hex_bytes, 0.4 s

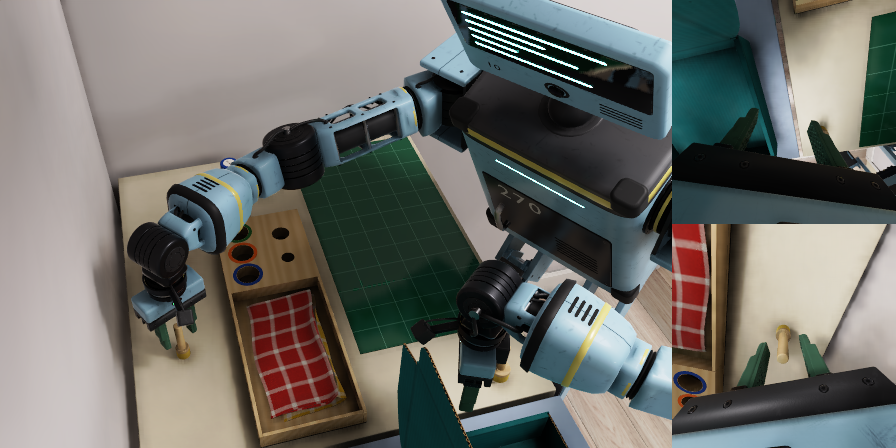R -269 1001 767, 0 100 0, -73 0 -68, 42. L 209 936 625, -1 100 0, 15 0 99, 69. Base. Camera 1066, 0 69 72, 100 -1 0

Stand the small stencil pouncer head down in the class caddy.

8037FF819800800800FA58008008008008008005E6800800800
